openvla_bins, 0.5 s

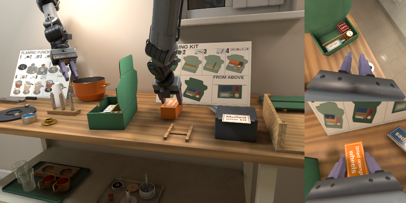R 79 -5 901, 25 57 79, 94 5 -33, 59. L -328 -101 908, 41 88 -24, -80 22 -56, 25. Base. Camera 336, -6 -95 -30

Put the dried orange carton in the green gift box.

112 98 85 124 130 130 154 128 128 128 128 128 128 67 128 128 128
